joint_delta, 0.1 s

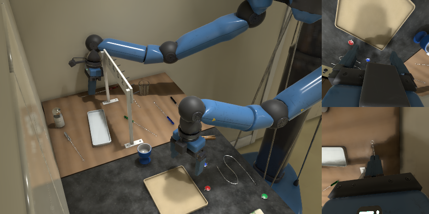R joints 42 57 48 10 -95 159, 609 -640 40, 24 2 -97, -31 -94 -9, 0. L joints -26 53 62 0 -115 26, 636 -50 66, 0 0 -100, 0 -100 0, 94. Torso joints 575. Base. Camera 1152 336 796, -56 -55 -62, -71 71 1

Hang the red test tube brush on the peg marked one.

R504470568489476502499 L500499502500499500500
